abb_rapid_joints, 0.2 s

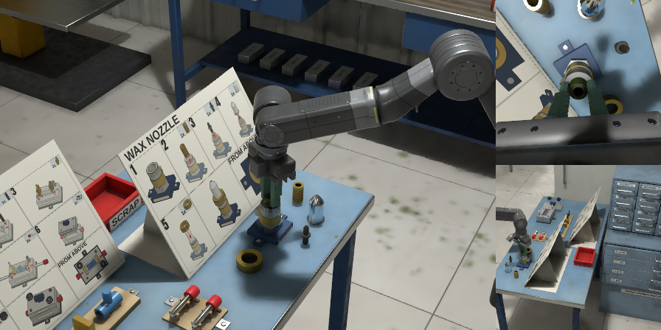R joints -38 51 53 0 75 -36, 608 346 96, 1 0 -100, -96 27 -1, 24. Torso joints 370. Base. Camera -177 1330 1083, 53 -62 -58, -76 -65 -1
MoveAbsJ [-38.0,51.3,53.0,-0.1,75.2,-36.1], vmax, fine, tool0;
g_MoveTo 24.2;
Set_torso [369.6];
Set_base [0.0,0.0,0.0];

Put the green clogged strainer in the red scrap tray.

MoveAbsJ [-38.1,51.3,53.0,-0.1,75.3,-36.1], vmax, fine, tool0;
g_MoveTo 0.0;
